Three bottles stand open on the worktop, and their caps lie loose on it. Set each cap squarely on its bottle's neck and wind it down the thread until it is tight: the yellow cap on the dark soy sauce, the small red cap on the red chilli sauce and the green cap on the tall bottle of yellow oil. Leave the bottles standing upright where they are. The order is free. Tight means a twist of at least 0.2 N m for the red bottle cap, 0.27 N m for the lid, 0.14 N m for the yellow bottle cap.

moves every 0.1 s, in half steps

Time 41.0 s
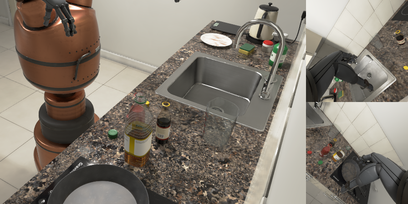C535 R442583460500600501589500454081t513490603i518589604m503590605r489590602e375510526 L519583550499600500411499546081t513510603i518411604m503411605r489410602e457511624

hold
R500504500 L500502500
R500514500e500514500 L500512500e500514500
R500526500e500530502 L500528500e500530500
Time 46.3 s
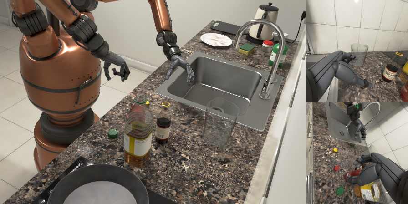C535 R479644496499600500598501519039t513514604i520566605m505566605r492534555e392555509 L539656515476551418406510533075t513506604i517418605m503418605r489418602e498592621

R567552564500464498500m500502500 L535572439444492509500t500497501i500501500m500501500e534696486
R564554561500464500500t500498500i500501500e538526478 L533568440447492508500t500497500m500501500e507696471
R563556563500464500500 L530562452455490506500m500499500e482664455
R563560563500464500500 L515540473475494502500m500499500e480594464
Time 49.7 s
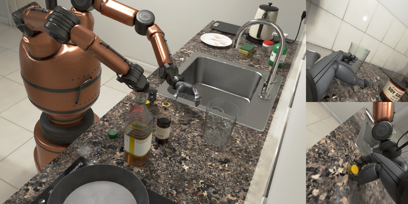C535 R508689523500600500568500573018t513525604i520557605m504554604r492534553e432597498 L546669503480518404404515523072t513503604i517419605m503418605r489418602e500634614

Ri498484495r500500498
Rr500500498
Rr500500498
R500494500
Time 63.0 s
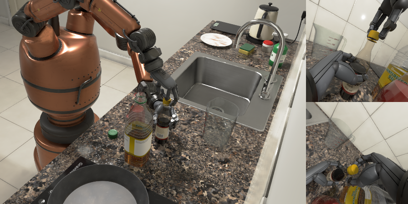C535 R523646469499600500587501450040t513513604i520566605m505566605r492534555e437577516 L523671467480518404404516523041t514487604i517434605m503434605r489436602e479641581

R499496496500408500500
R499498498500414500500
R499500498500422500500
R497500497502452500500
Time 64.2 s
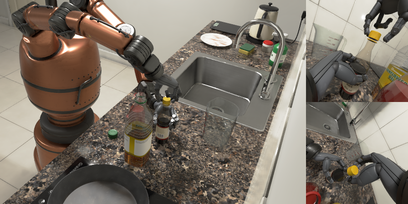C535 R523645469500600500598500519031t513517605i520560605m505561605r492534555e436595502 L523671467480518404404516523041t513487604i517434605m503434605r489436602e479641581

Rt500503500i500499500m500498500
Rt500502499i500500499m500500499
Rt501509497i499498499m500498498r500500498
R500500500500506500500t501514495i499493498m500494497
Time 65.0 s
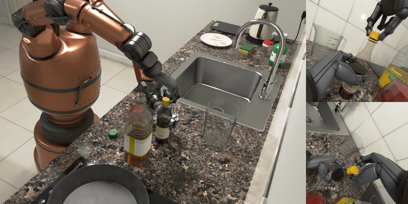C535 R523646469499600500598501481020t513523604i520556605m506556605r492534552e433582506 L523671467480518404404516523041t513487604i517434605m503434605r489435602e479641582

R502498500500546498500t502514496i499493498r500500498
R500498500500518498500t502515496m499492497r500500498
R499498498i498492498m499491497r500500498
Rr500501498
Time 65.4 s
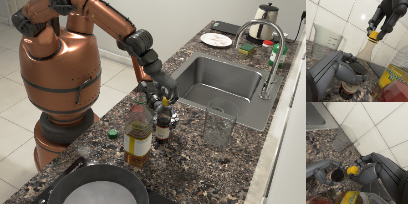C535 R523646469500600501592500461019t512524604i520555605m505556605r492534550e434578511 L523671467480518404404516523041t513487604i517434605m503434605r489435602e479641581

R500498502500506502500t503519493i498490497m500490496
R500500502500536502500t505530487i498485495m499485494
R501500502500570500500t505533485i498483494m499483493r500501499e552486584
R501500504500586500500t505533484i498482493m499483492
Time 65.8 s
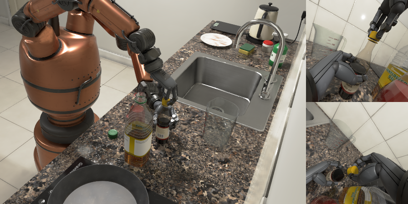C535 R523646469499600501579501439018t513524604i520555605m504555605r492535548e440576520 L523671467480518404404516523041t513487604i517434605m503434605r489435602e480641582

R501498502500586500500
R502496500498574500500i497483494r500501499
R500496500498558500500t508533484m501483492
R500496502499548498500t510531486i496485495
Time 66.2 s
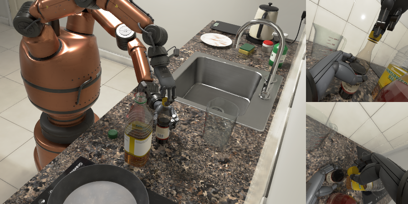C535 R523646469499600500536500407017t508525604i522553605m504556605r492536547e451583534 L523671467479518404404516523041t512487604i517434605m503434605r489435602e480641582

R500496502500544498500
R500498502500528500500t512528488i496488495m498484493
Rt513525490i496489496m498486494 Lt502471492
Rt514523491i496490496m498487495
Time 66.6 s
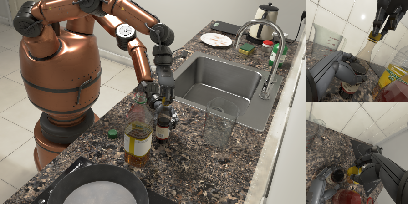C535 R524646469500600500517500401017t508524604i521553605m505556605r492536547e454588535 L523671467479518404404516524038t513485604i517434605m503434605r489435602e480641582

Rt513518494i497492497m500489496 Lt502471491i500517497m500511498r501505499
R498498500500502500500t511523492i497489496m500487495
Rt510526490i497487495m500486494
R500498500500492500500t504514496i498493498m499492497
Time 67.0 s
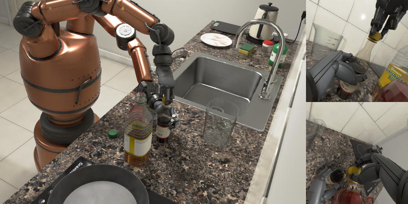C535 R523646469500600500516500401019t512524604i521554605m506556605r492536547e454588535 L523671467479518404404516523037t513485604i518435605m503435605r490436602e480641582

R500498500500474500500t499500500i500501500m499500500
R498496500500468500500t499498500i500503500m499502500 Lt501485497i499509499m500505499r500502500
R498496500500474500500t499496500i500504500m500505500 Lt499500500i500501500m500501500r500500501
R500496500500482500500t500490500i500510500m500511500r500499502 Lt500502500i500498500m500498500r500498500
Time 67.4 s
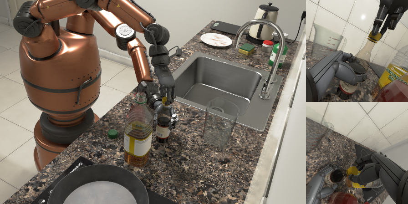C535 R523646469500600500535500406024t511521604i521557605m505558605r492536547e451583534 L523671467480518404404516523039t513486604i518434605m503435605r490435602e480641582

R500496500500490500500t501485500i500513500m500512500r500498505 Lt500503500i500496500m500496500r500496500
R500484500500496500500t501490500m500508500r500498506 Lt500510500i500490500m500489500r500489499
R498468501t501495500r500498505 L500498502t500518500i500483500m500484500r500484500
R489448510500490500500t501500500i499501500r500500504 Lt500514500i500488500m500488500
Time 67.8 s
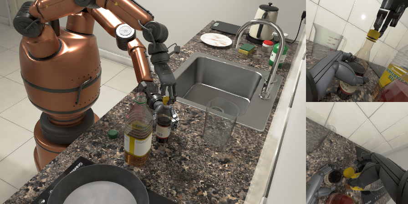C535 R523643469500600500539500408047t512509605i521569605m505569606r492534552e449580533 L523671467480518404404516523053t513492604i518427606m503428606r490428602e480641582

R474434524500474500500r500500503 Li500495500
R453432540500458500500 L502496511
R440442553500446500500 L504492528
R434468560500440502500 L510490546
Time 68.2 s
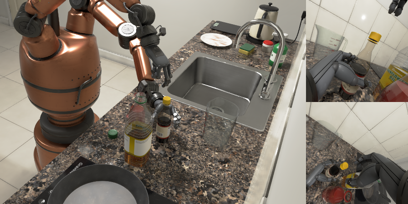C535 R515629476500600500563500423047t512509605i520569605m505569606r492534555e435562534 L524670470480518404404516523073t513503604i518418606m503418606r490418602e483640585

R431502564501438502500 L514488561
R434534560501438502500 L513486575500496500500t500505500i500495500m500494500r500495500
R440558553502438500500 L510486585500488502500
R448576545500438500500 L507490592500480502500
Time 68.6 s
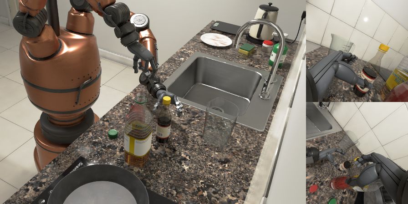C535 R503632488500600500589500454047t512509605i520569605m505569606r492534555e415553526 L527668483483517403403515520078t513506604i518416605m503416606r490415602e495633601

R459586535500438502500 L502494595500474502500
R469594527501438502500 L497498598500470502500r500499500
R474598521502438500500 L495500598500468502500
R480600516500438500500 L492502593500470502500
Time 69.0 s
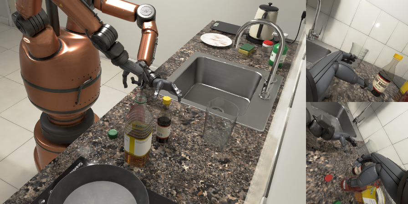C535 R494654496499600500600501504047t512509605i520569605m505569606r492534555e408562507 L528667507506518402401514497081t513508604i518413605m503413606r490413602e502627616

R485600511500438500500 L490500586500472502500
R492594506502442500500 L491500564498478501500
R495588503502446500500 L495500530
R496564501500460500500 L497500503498498500500
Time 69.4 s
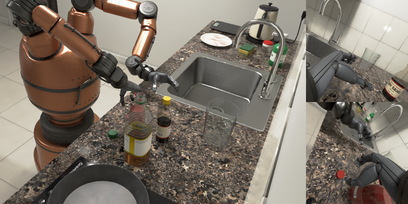C535 R492671498500600500591500542047t512509605i520569605m505569606r492534555e409584491 L527668520521518404403513482081t513508604i518413605m503413606r490412602e503627624

R498530501
hold
R500498502500500500500
hold
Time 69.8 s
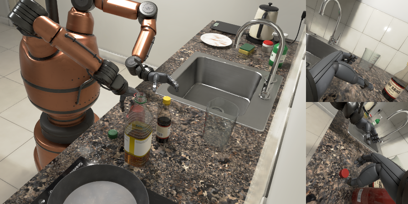C535 R491678498500600500585500553047t512509605i520569605m505569606r492534555e409588489 L526668520521517404403513481081t513508604i518413605m503413606r490412602e503627623

hold
hold
R498522501
R498546501
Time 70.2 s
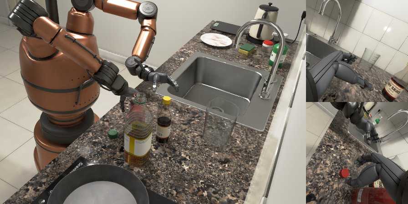C535 R491679498500600500585500553047t512509605i520569605m505569606r492534555e409589488 L526668520521517404403513481081t513508604i518413605m503413606r490412602e503627623

R498550500
R500540498t500506500i500494500m501494500
R498528500t500512500i500488500m501488500
R498518500t500512500i500488500m500488500
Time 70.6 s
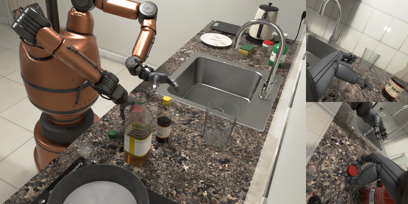C535 R491688498500600500585500553042t512512605i520566605m505566606r492534555e411595487 L526668520521517404403513481081t513508604i518413605m503413606r490412602e503627623

R500508500t500511500i500490500m500492500
R500502500t500504500m500494500
Rt501504498i500498499m500497498
Rt502515495i499493497m499493496r500500498
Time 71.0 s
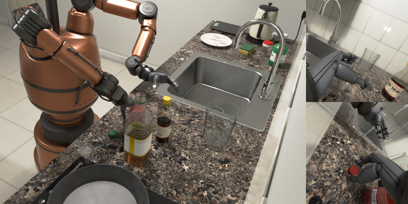C535 R491689498500600500585500553024t512519605i520556606m506556606r492534555e411596487 L526668520521517404403513481081t513508604i518413605m503413606r490412602e503627623

Rt503526491i498489496m499489495
Rt503527490i498488496m499488495r500500497
Ri498487496m500488495
Ri498486496m500487495r500500498
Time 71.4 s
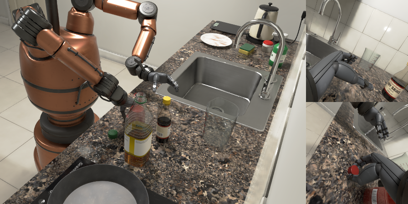C535 R491689498500600500585500553021t513522604i520556605m504556605r492534553e411596486 L526668520521517404403513481081t513508604i518413605m503413606r490412602e503627623

Rr500500498
Rr500500498
R500494500
R500466500500498500500t501525491r500500498
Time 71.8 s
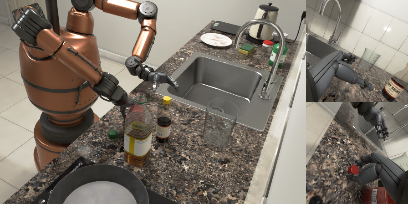C535 R491689498500600500585500553021t513522604i519557605m505556605r492534550e411596487 L526668520521517404403513481081t513508604i518413605m503413606r490412602e503627623

R500434500500496500500
R500410498500490500500
R503400497500482500500r500501498
R504396491500480500500
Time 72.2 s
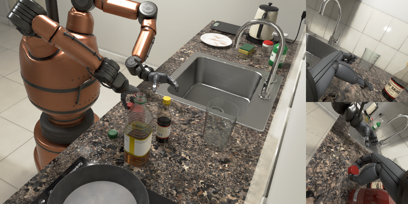C535 R491672497500600500581500559021t512522604i519556605m505556605r492534549e408586489 L526668520521517404403513481081t513508604i518413605m503413606r490412602e503627623

R505396487500480500500 L497500497
R507396481500480500500 L474498481
R508396475500480500500r500501499 L451498464
R510400465500480500500 L437500448
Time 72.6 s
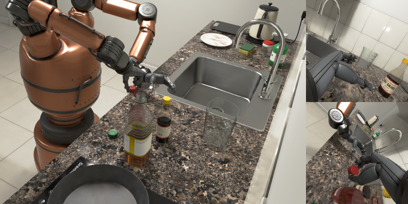C535 R493652494500600500572500569021t512522604i519556605m505556605r492535547e407580492 L523668517520517404403513482081t513508604i518413605m503413606r490412602e502628619

R512408458500480500500 L433500438e480526438
R517426447501482502500 L437500437
R521444439501484502500 L444500441
R519474439500486500500 L447500438
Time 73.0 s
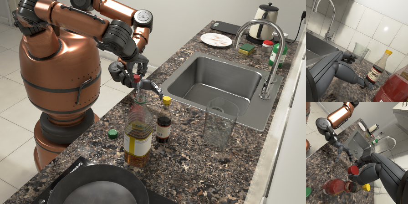C535 R496634484500600500562500579021t512522604i519556605m505556605r492536547e417585494 L509668505521517404403513481081t513508604i518413605m503413606r490412602e497633606

R515506446498488500500 L445500431
R509518463 L447500432
R504512484 L457500440
R501502496500500500500 L473500460
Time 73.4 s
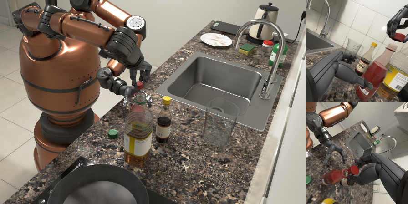C535 R499635474500600500556500583021t512522604i519556605m505556605r492536547e427595496 L498668489521517404403513481081t513508604i518413605m503413606r490412602e489635592

L488498483
hold
hold
L500500498
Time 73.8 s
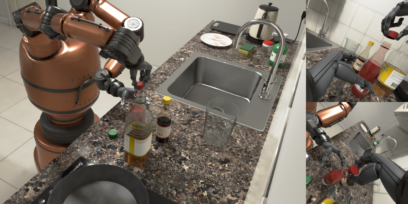C535 R499635474500600500556500583021t512522604i519556605m505556605r492536547e428595496 L496668486521517404403513481081t513508604i518413605m503413606r490412602e488635590

R498506500 L505502481
R499514498 L509506461
R499516498 L511508453
R500514500 L510506457
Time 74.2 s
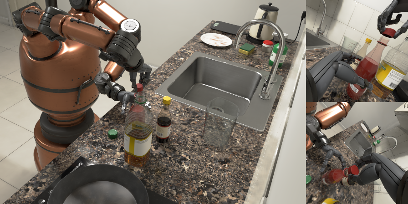C535 R499637474500600500556500583021t512522604i519556605m505556605r492536547e428596495 L498669481521517404403513482081t513508604i518413605m503413606r490412602e484637585

R500512502 L508502467
R500512502 L504502476t500493501i500506501m500505500r500505500
R500510500 L502502482t500486501i500513501m500511500r500511500
R500508500 L501502486i500512500m500511500r500511500
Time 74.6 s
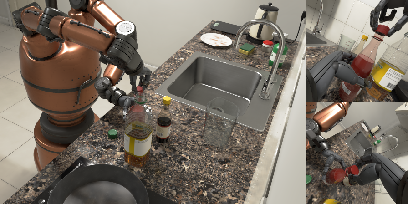C535 R499640474500600500556500583021t512522604i519556605m505556605r492536547e427597495 L499670473521517404403513482071t513502605i518419606m503417606r490417602e480638580

R500506500 Lt500490499i500510499m500511499r500511500
R500504502 Lt500492499i500509499m500512499r500511500
Lt499504500i500497500m500512500r500511500
R500500500 Lt499497500i500501500m500499500r500505500
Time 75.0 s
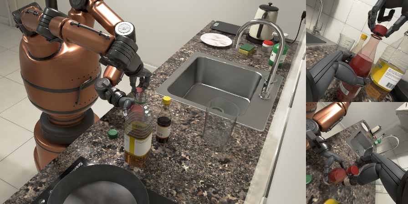C535 R499641474500600500556500583021t512522604i519556605m505556605r492536547e427597494 L499670472521517404403513482056t513497604i518427605m503429605r490431603e479638580

Rt502526490m500488495 Lt500484499i499506500m500499500r500501500
Lt501471496i499514499m500502499r500502499
Lt501466494i499517499m500507499
Lt501469495m500508499
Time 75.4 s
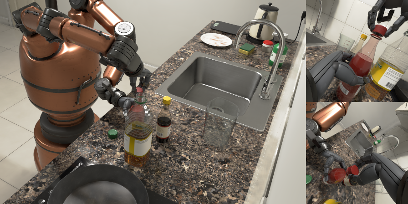C535 R499641474500600500556500583021t512522604i519556605m504556605r492536547e427597494 L499670472520517404403513482053t513493604i517428605m503428605r490430602e479638580

Lt501469494i500518498m501509499
Lr500504500
hold
Lr500504500
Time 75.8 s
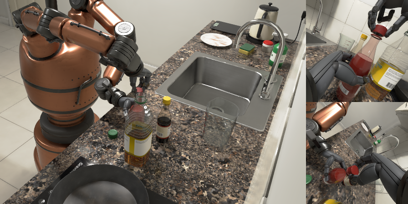C535 R499641474500600500556500583021t512522604i519556605m504556605r492536547e427597494 L499670472521517404403513482052t513493605i518429605m504429605r489431602e479638580

R500500498500516500500
R500500498500544500500
R498500500498564500500
R498500500498578500500
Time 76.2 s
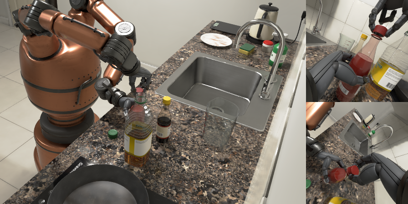C535 R500641474500600500576500565021t511522604i520556605m504556605r492536547e417588492 L499670472520517404403513482052t513493605i518429605m504429605r489431602e479638580

R500500500500586500500
R500500500500590498500
R502500500500590498500
R502500500500586500500
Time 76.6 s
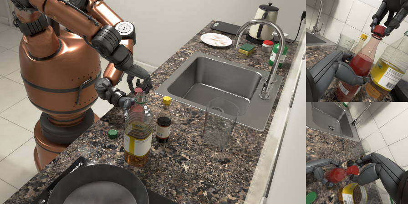C535 R499642474499600500600501505021t511522604i520556605m504556605r492536547e408571498 L499670472520517404403513482052t513493605i518429605m504429605r489431602e479638580

R502500500498580500500
R502500500499576498500
R500500500500576498500
R500500500502576500500
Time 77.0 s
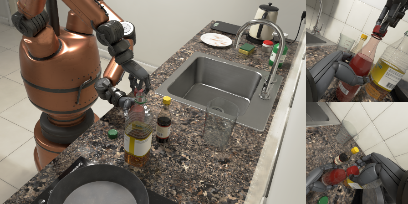C535 R499642474500600500586500450021t510522604i519556605m504556605r492536547e417559516 L499670473521517404403513482052t513493605i518429605m504429605r489431602e479638580

R500500500500580500500
R500498498498586500500t505526491i498486495m500488496
R500498498498590500500
R502496499500592500500
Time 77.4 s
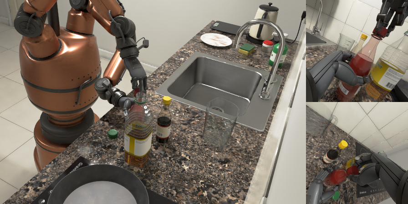C535 R499642473500600501541500409021t511522604i519556605m504556605r492536547e433559537 L499670472520517404403513482052t513493605i518429605m504429605r489431602e479638580

R500496500500592500500
R500498502498592500500
R500498502498592500500
R500498502500592500500
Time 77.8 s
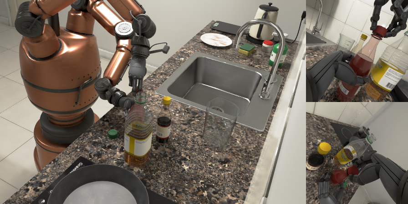C535 R499642473500600500474500403021t511522604i519556605m504556605r492536547e448572545 L500670473521517404403513482052t513493605i518429605m504429605r489431602e479638580

R498498500500586500500
R498498500500582500500t505525491
R498496501500560500500t502512497i499493498m500494498
R497496503502528500500t500499500i500501500m500501500
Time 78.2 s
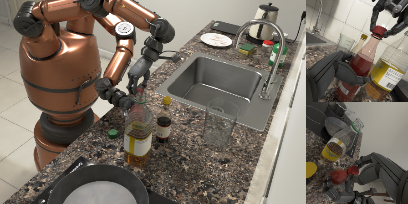C535 R499642473500600499426499432022t511522604i519556605m504556605r492536547e455590536 L500670472520517404403513482052t513493605i518429605m504429605r489431602e479638580

Rt500498500i500502500m500502500
Rt500496500i500504500m500504500
Rt501490500i500511500m500511500r500499503
Rr500498505
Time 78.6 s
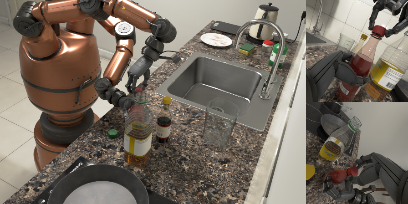C535 R499642473500600500424500435032t511517604i520561605m504561606r492536547e455591535 L499670473520517404403513482052t513493605i518429605m504429605r489431602e479638580

Rt501494500i500506500m501507500r500498505
Rm501502500r500499505
Rt501500500r500500504
hold
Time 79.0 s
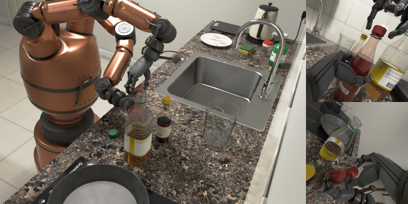C535 R499642473500600500424500434044t512511604i520567605m505568606r492534553e455591535 L499670472521517404403513482052t513493605i518429605m504429605r489431602e479638580

Rt501501500r500500502
hold
hold
hold
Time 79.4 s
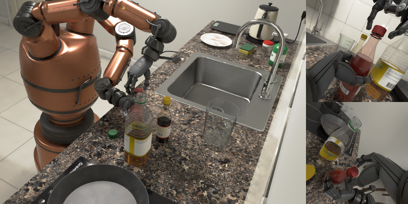C535 R499642473500600500424500434044t513511604i520567605m505568606r492534555e455591535 L499670472521517404403513482052t513493605i518429605m504429605r489431602e479638580

R500498500500480500500 Lm499508498r501504500
R500496500500448500500
R500494502500426500500 L500498502
R500496502500412500500
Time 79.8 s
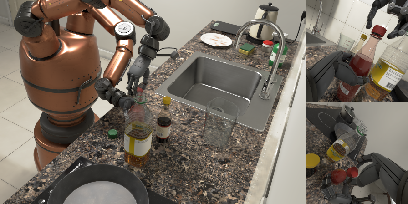C535 R499641473500600500449500414043t513511604i520567605m505568606r492534555e452580542 L500670473521517404403513482052t513493605i518429605m503429605r490431602e479638580

R500498500498404500500
R500500500498402500500
R498500501500402500500
R498500500500402500500
